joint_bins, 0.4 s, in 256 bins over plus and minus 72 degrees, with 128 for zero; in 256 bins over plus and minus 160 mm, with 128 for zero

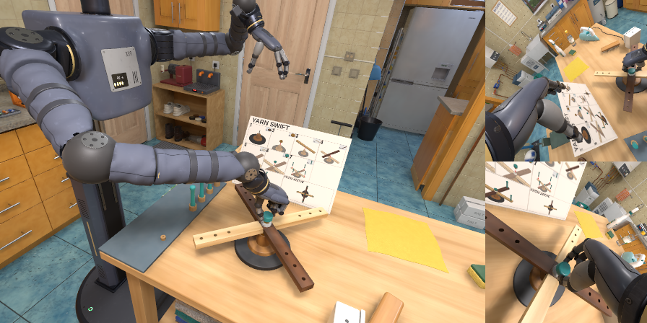R joints 67 21 -86 70 72 -42 -1, 625 -17 137, 0 0 -100, 63 77 0, 14, tips 14 27 124, 15 68 125, 7 45 63, -10 42 56, -22 41 51. L joints 89 64 -57 122 76 -97 53, 477 263 479, 0 0 -100, -100 0 0, 96, tips 15 12 123, 21 -106 124, 4 -106 125, -13 -107 122, -28 -104 102. Torso joints 884. Base. Camera 752 -606 648, -31 81 -50, 91 39 8

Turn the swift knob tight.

122 123 133 141 68 97 222 1 128 128 128 128 128 128 128 128 128 128 128 128 128 128 128 128 128 128 128 128 128 128 255 128 128 128 128 128 128 128 128 128 128 128 128 128 128 128 127 128 128 128
